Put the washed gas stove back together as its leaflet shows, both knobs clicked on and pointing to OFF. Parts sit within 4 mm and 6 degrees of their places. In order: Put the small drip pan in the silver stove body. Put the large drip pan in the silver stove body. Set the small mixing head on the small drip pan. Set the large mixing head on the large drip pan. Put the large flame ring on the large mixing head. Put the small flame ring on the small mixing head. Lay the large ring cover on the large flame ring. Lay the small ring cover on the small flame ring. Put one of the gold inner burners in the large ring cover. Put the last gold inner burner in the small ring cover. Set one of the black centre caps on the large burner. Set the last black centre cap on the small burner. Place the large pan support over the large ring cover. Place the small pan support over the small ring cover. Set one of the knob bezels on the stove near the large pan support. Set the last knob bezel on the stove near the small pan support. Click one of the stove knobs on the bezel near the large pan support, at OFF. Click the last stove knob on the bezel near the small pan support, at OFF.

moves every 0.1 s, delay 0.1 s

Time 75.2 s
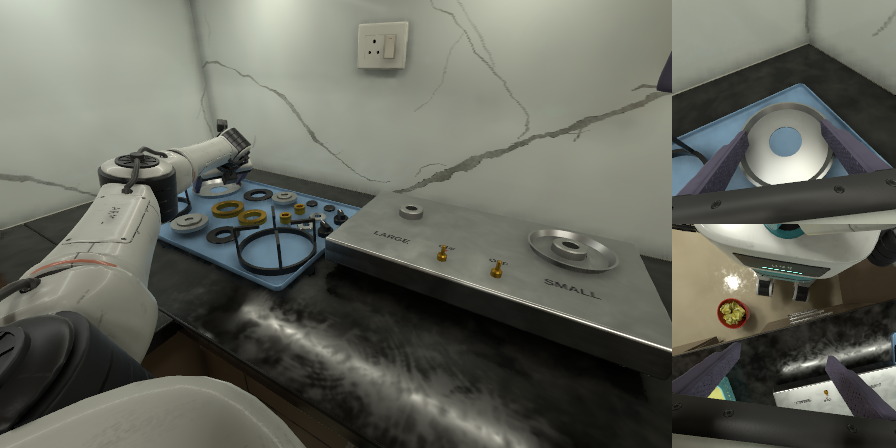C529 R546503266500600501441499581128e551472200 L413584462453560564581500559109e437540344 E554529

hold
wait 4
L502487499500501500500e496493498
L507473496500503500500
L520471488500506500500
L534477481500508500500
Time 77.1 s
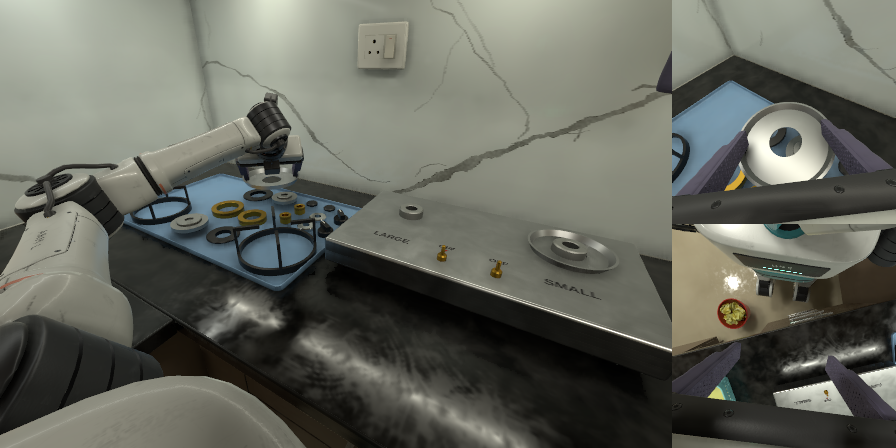C529 R546503266500600500441499581128e551471200 L466564433484560579598500520109e419543335 E554529

L549493474499511500500
L549492474499511500500
L548493473499511500500
L547493473500512500500
Re500500501 L548492473500512500500e513487506
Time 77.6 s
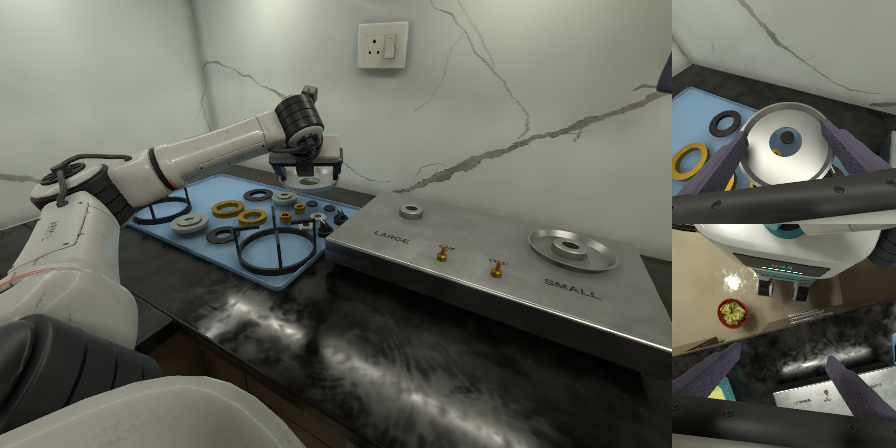C529 R546503266500600500441499581128e551471200 L493560418501560580600500499109e425539339 E554529

L548492473500511500500
L548491473500511500500
L548494473499511500500
L548492474500511499500
L547492473500511499500e522482505
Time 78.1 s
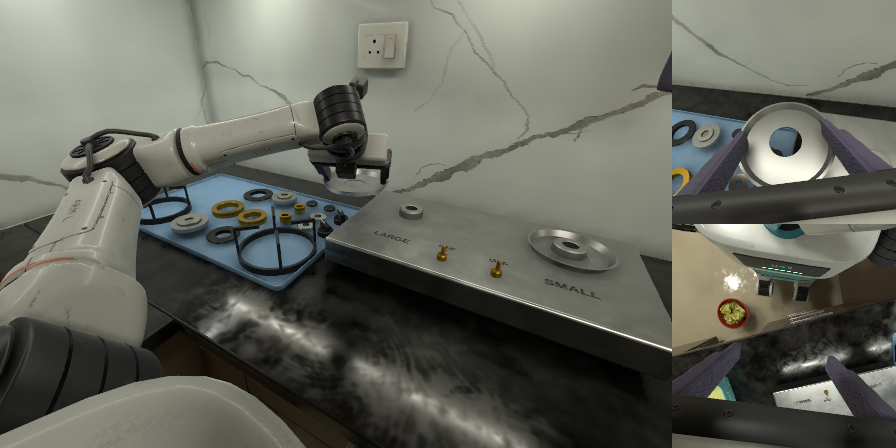C529 R546503266500600500441499581128e551472200 L519556403517560578598500478109e436531343 E554529

L547495473500511500500
L544499475500511500500
L533510481499509500500
L520518489500506500500
L510514495
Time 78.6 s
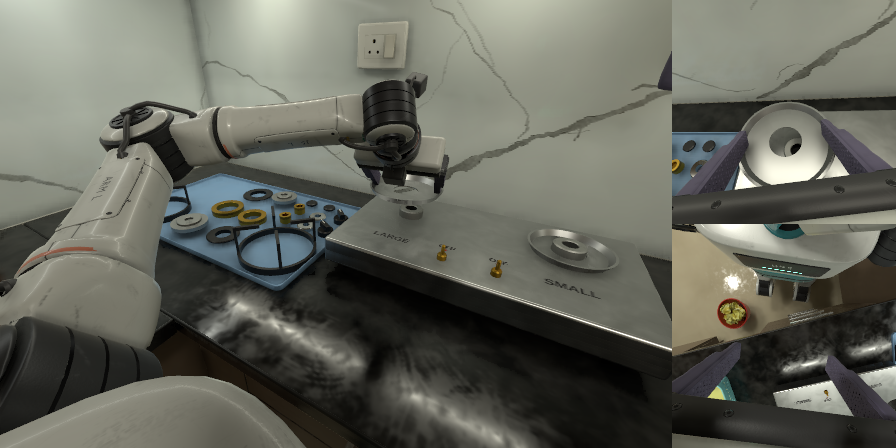C529 R546502266500600501441499581128e551472200 L541557391531560573592500461109e446526345 E554529

hold
hold
hold
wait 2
L499498500
hold
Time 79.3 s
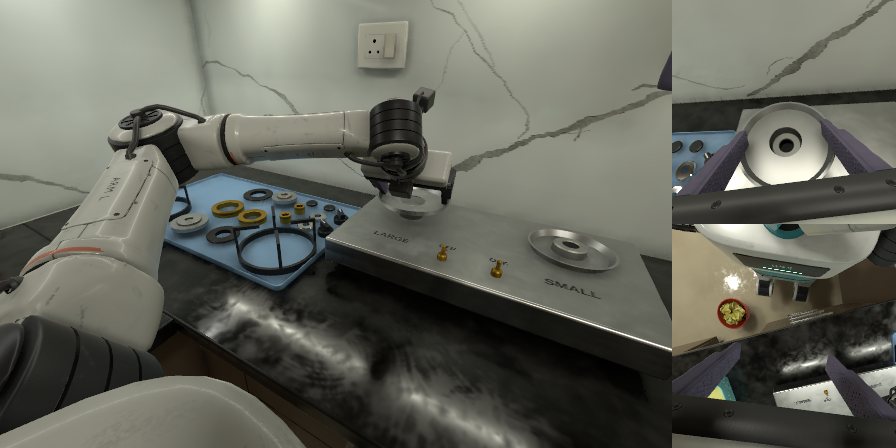C529 R546502266500600501441499581128e551472200 L542560390532560573591500459109e446526345 E554529

hold
hold
L500506500
L500512501
L500513501
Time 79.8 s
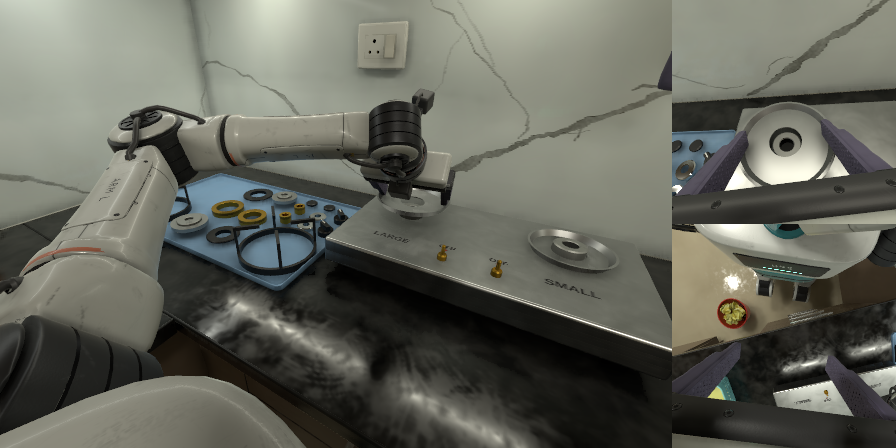C529 R546502266500600501441499581128e551472200 L542562390532560573591500459109e446527345 E554529

L500510500
L500509499
L500509500
L500508500
L500506500
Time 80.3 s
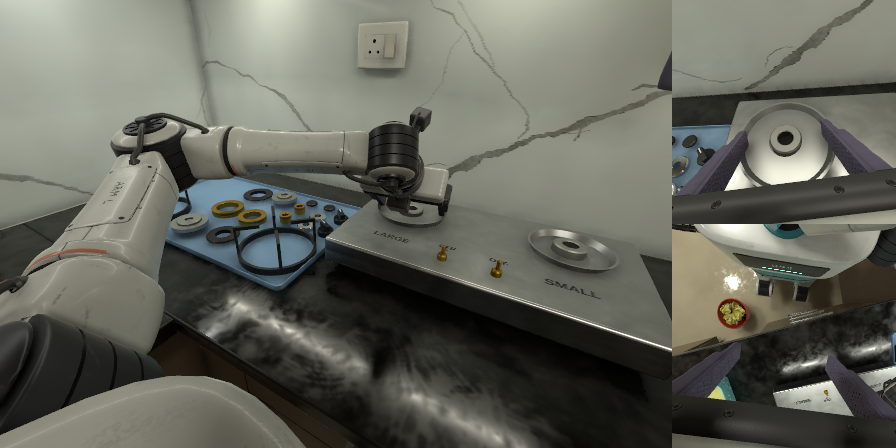C529 R546502266500600501441499581128e551472200 L542567390532560573591500459109e445528346 E554529

hold
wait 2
L500502500499500500490
L500502500499500500490
L500502500499500500490
L500500500500500500486
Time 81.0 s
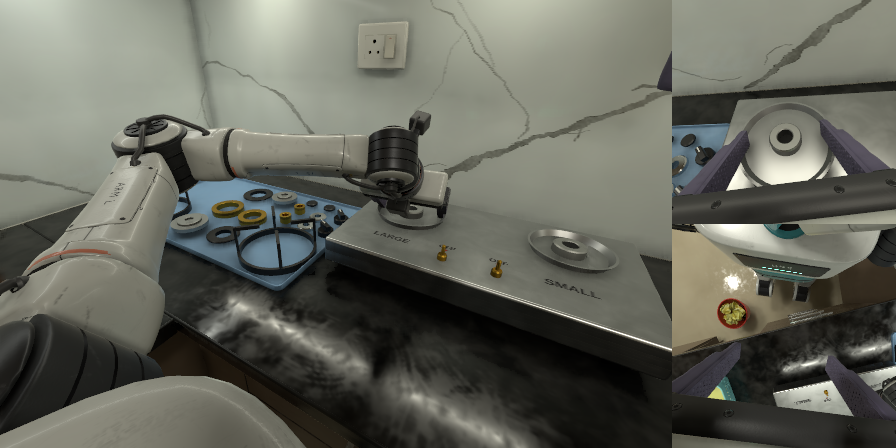C529 R546502266500600501441499581128e551472200 L542568390532560573591500459099e445529346 E554529

hold
hold
hold
hold
hold
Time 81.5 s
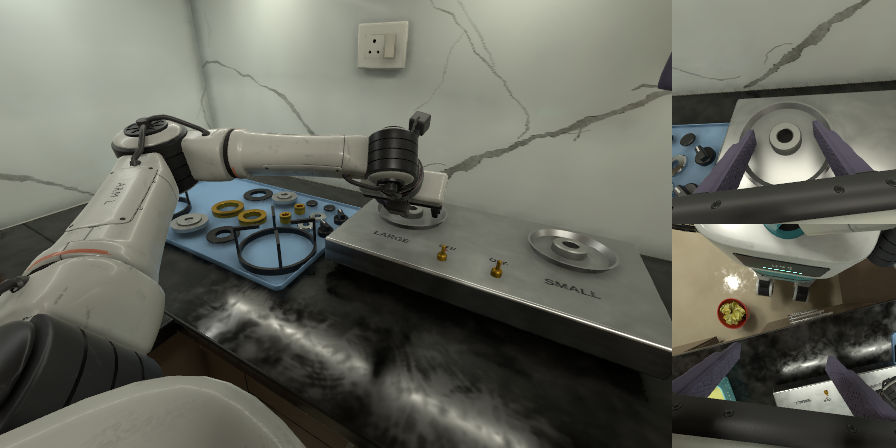C529 R546502266500600501441499581128e551472200 L542568390532560573591500459085e445529346 E554529

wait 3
L498487501
L494475504499500500495
L481475512496499501500e487494495
L467483521495497502500
L460493526494497503500
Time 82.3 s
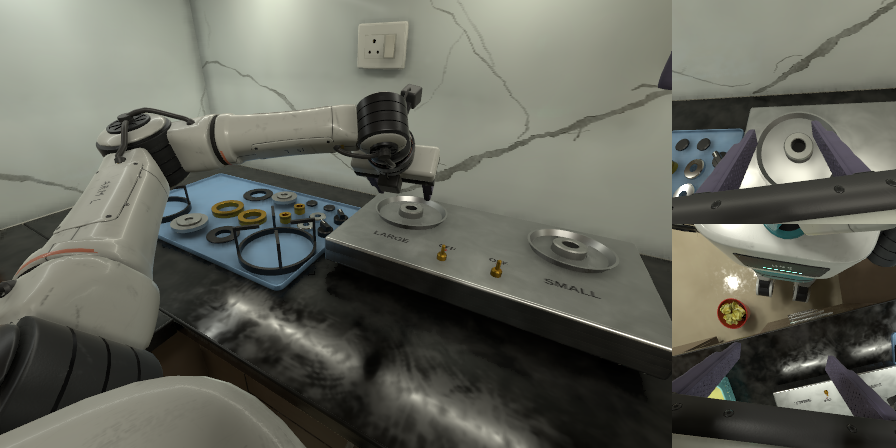C529 R546502266500600501441499581128e551472200 L534558395530564571592500461080e440527344 E554529

L458500527494497503500
L458502528494497502500
L457503528494497502500
L457503527494497503500
L458502527494497503500
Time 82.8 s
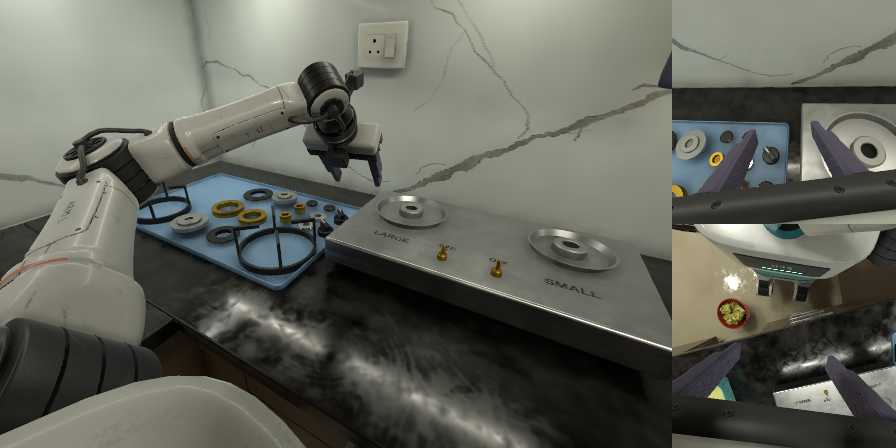C529 R546502266500600501441499581128e552472200 L511559410523573564594500466080e429534341 E554529

L458502527494497502500
L458503527494497502500
L458503527494497502500
L458503527494497502500
L458505527494497502500
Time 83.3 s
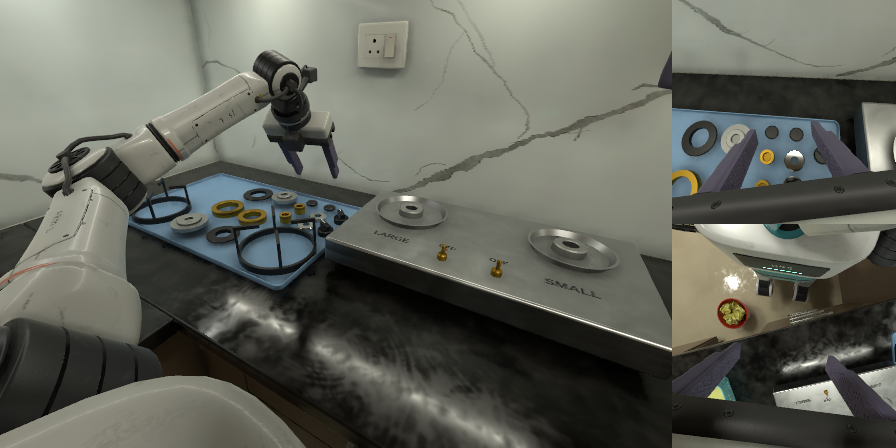C529 R546502266500600501441499581128e551472200 L487560425518582555596499470080e427536340 E554529

L459508526495496503500
L462516524495497503500e505495502
L468523521496497502500e504496502
L479528514497498501500e501502501
L489528507498499501500e499506500
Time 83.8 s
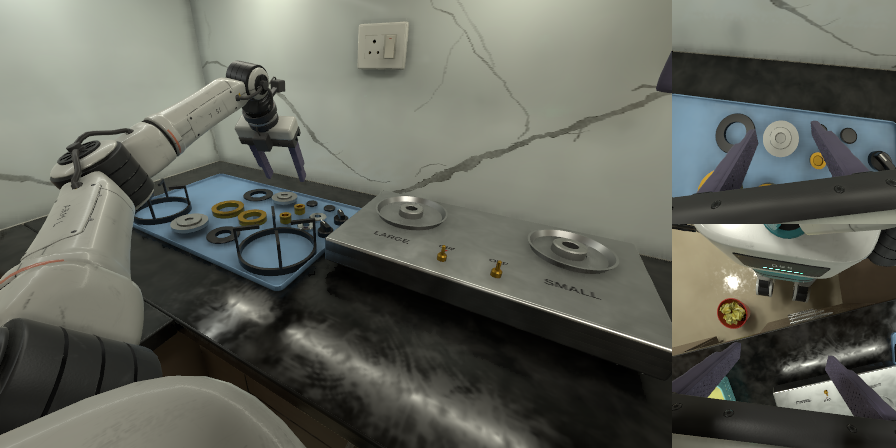C529 R546503266500600501441499581128e552472200 L469571437513587547597500475080e429535341 E554529

L496517503e498503499
hold
hold
hold
L500501500
hold
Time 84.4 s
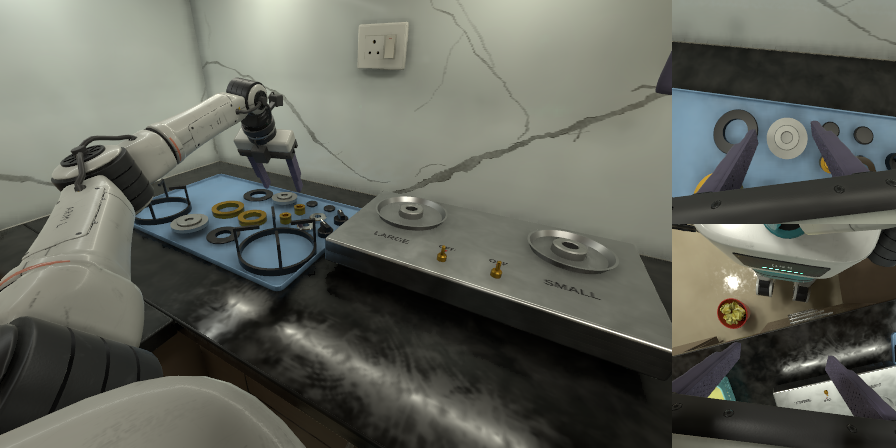C529 R546503266500600501441499581128e552471200 L468575438512587547597500475080e429536341 E554529

L500503500
L501509500
L502515500
L501517500
L500514500
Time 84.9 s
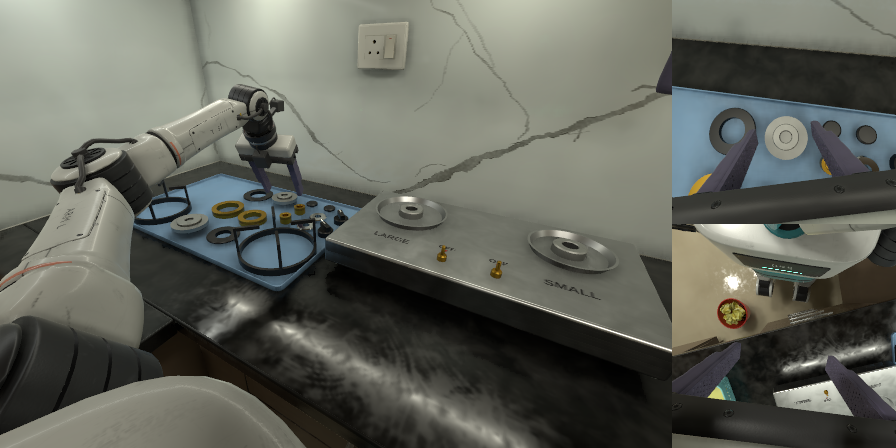C529 R546503266500600501441499581128e552471200 L469580438512587547597500476080e428537340 E554529

L500510500
L500505500
L500502500
hold
L500500500500500500460
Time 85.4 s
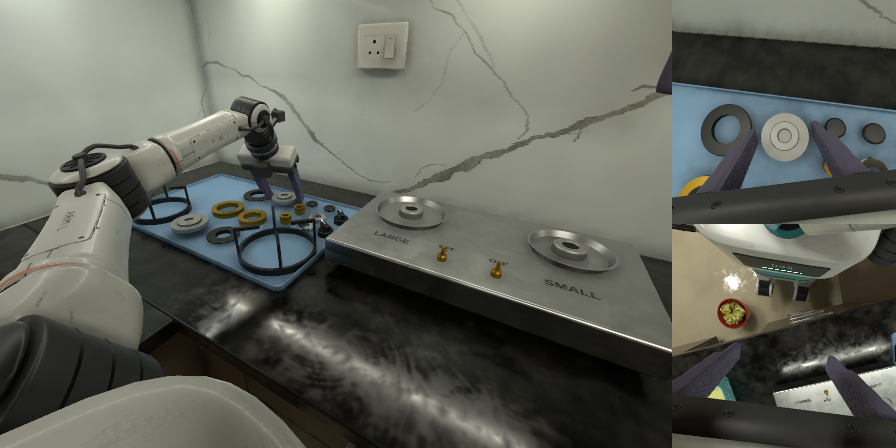C529 R546503266500600501441499581128e552471200 L468584438512587547597500476080e427538340 E554529

L500500500500500500460
L500500500500500500460
hold
L500500500500500500460
L500500500500500500490
L500500500500500500490
L500500500500500500490
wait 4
L502485499
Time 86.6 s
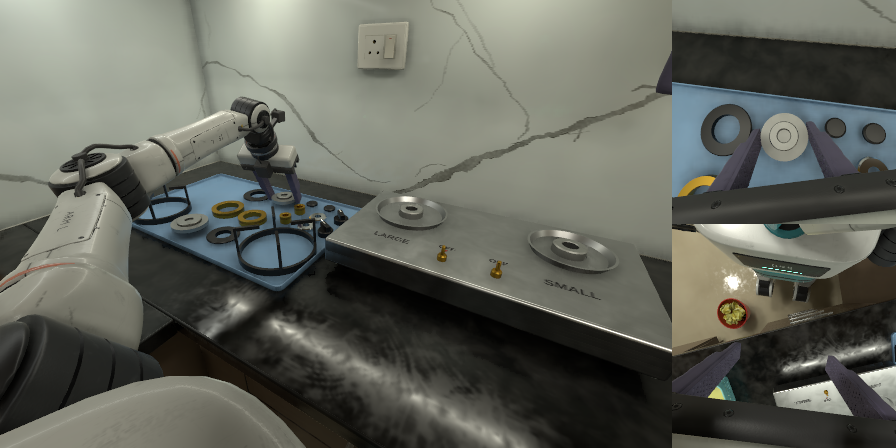C529 R546503266500600501441499581128e552471200 L468584438512587547597500476067e427538340 E554529

L505470497500501500500
L515464490500503500500
L525466484500504500500
L535473479500504500500
L540482475500505500500
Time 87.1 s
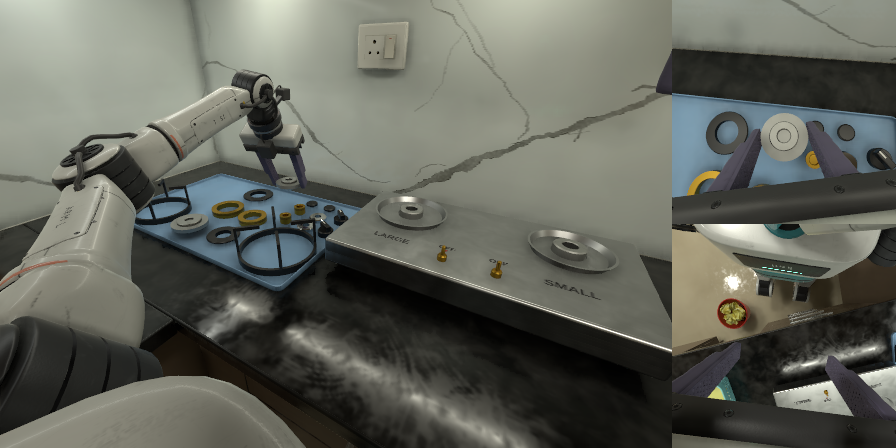C529 R546503266500600500441499581128e552472200 L477568432514587547596500471067e430534341 E554529

L543487473500506500500
L544491472499506500500e507490501
L544492472499506500500
L544491472500506499500
L544492472500506499500
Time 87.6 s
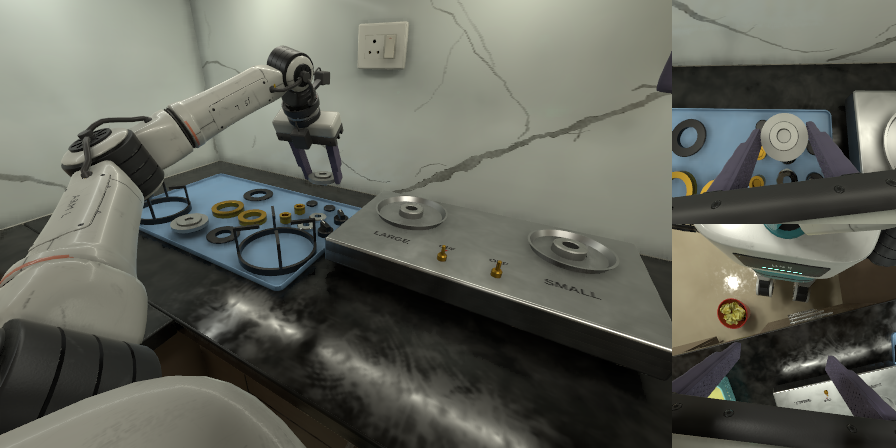C529 R546503266500600500441499581128e552472200 L501562418518587545592501461067e435530342 E554529

L544492473499506500500
L544492473499506500500
L544492472500506500500
L543492472500506500500e522485502
L543492472500506500500e523484501
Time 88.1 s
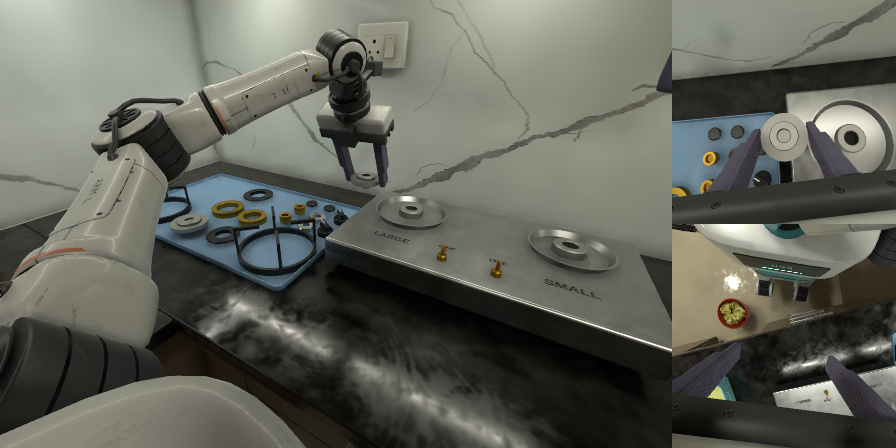C529 R546503266500600500441499581128e552472200 L525558402523588543587501451066e446523344 E554529

L543491472500505499500
L544491472500505499500
L544492473500506500500
L544492473500506500500
L544491472500506499500
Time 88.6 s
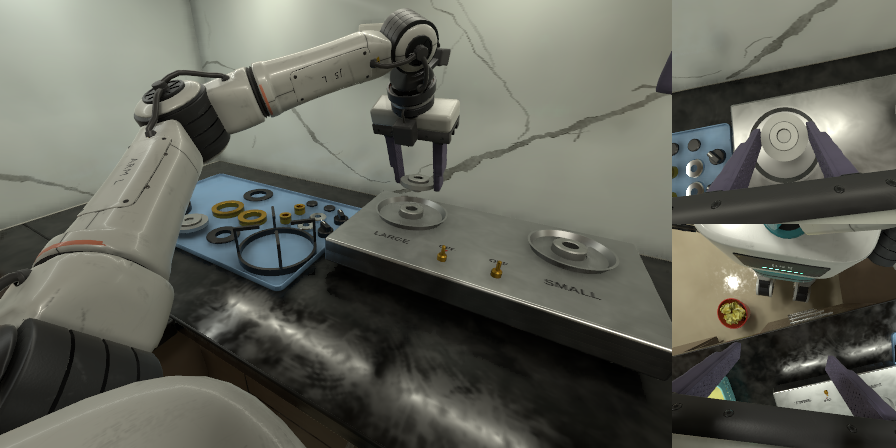C529 R546503266500600500441499581128e551471200 L549553387527588540582501443066e462516344 E554529

L543491472500506499500e532486493
L543491473500506500500
L543491473500506500500
L544492472500506499500
L544493472500506499500
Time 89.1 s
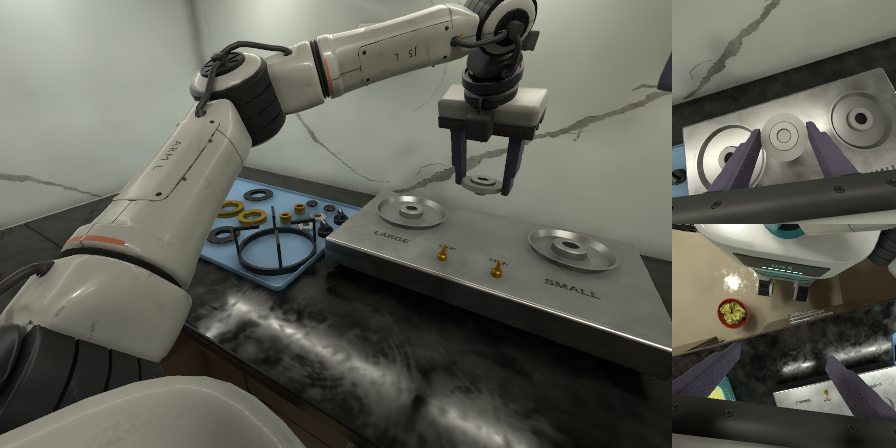C529 R546502266500600500441499581128e551472200 L573548372532588536575500434066e482509339 E554529

L543495472500506500500
L543500473501505500500
L540511475501505499500
L534521479500505499500
L521528487500504499500
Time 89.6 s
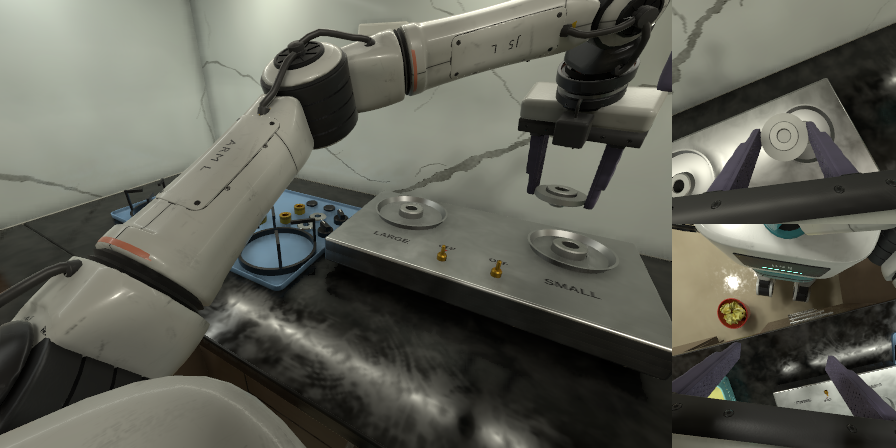C529 R546502266500600501441499581128e551472200 L596550357535588533568500426066e501510331 E554529

L510528494
L502517498
L500505499
hold
L500500500
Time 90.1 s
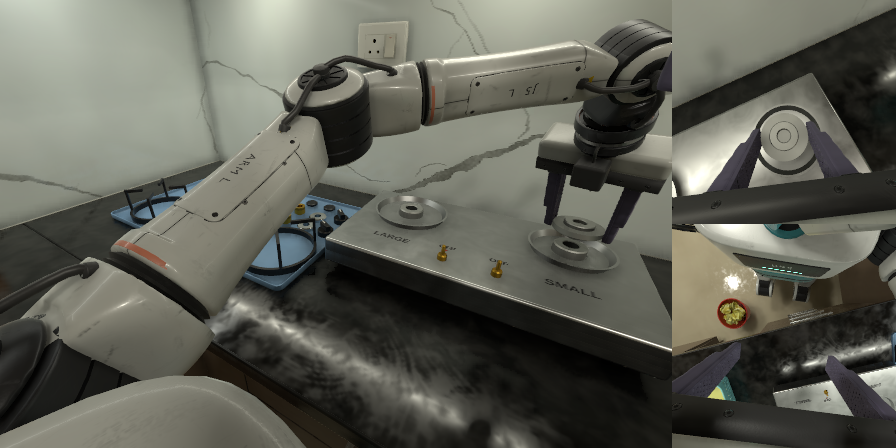C529 R546503266500600501441499581128e551472200 L600560354537587532566500425066e501514332 E554529

hold
hold
L500504500
L500509500
L500511501
L500509501
